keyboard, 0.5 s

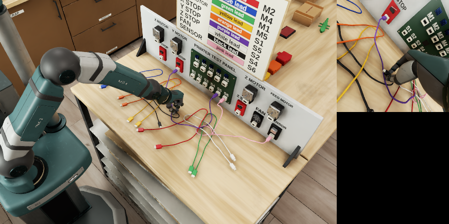R 22 993 793, 8 99 -8, 74 -1 67, 0, tips 15 36 125, 17 57 126, 6 45 63. Base. Camera 1009, -1 78 62, 100 1 0

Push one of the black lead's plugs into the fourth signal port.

> d8 f2 w3 i8 e13 j5 x1 thumb -1 -4 1 index -2 6 2 middle 0 0 1
